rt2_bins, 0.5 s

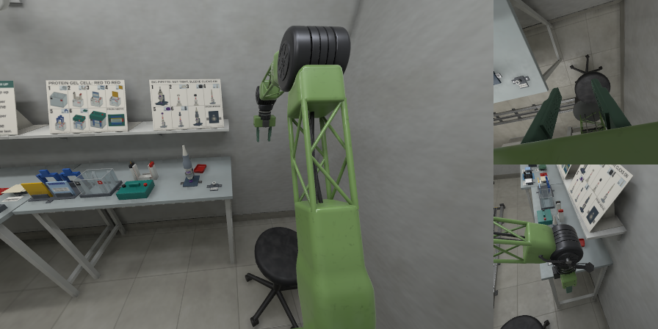R 892 -3 1080, 0 0 -100, 2 -100 0, 54. Base. Camera 29 185 1447, 85 -9 -52, -11 -99 0

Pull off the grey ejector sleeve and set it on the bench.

0 121 140 146 128 128 128 124 128 128 128
